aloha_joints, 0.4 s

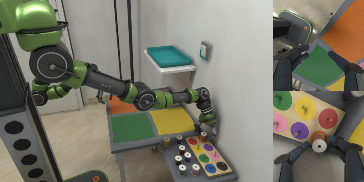R joints 0 49 33 -39 -74 -97, 737 -287 54, -2 1 -100, -26 96 2, 43, tips 0 -31 145, 12 30 147, -12 30 147. L joints -17 -27 144 -23 -84 -147, 328 191 132, 0 0 -100, 94 34 0, 46, tips 0 32 146, 12 -31 147, -12 -31 147. Torso joints 620. Base. Camera 106 -830 777, 34 80 -50, 91 -41 -3
[-0.294, -0.465, 2.508, -0.401, -1.460, -2.572, 0.36, 0.000, 0.032, 0.146, 0.012, -0.031, 0.147, -0.012, -0.031, 0.147, 0.001, 0.853, 0.570, -0.687, -1.295, -1.693, 0.34, 0.000, -0.031, 0.145, 0.012, 0.030, 0.147, -0.012, 0.030, 0.147, 0.620, 0.000, 0.000, 0.000]

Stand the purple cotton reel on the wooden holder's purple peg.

[-0.294, -0.465, 2.508, -0.401, -1.460, -2.572, 0.37, 0.000, 0.033, 0.146, 0.012, -0.031, 0.146, -0.012, -0.031, 0.146, -0.001, 0.816, 0.707, -0.672, -1.374, -1.756, 0.34, 0.000, -0.031, 0.145, 0.012, 0.030, 0.147, -0.012, 0.030, 0.147, 0.620, 0.000, 0.000, 0.000]
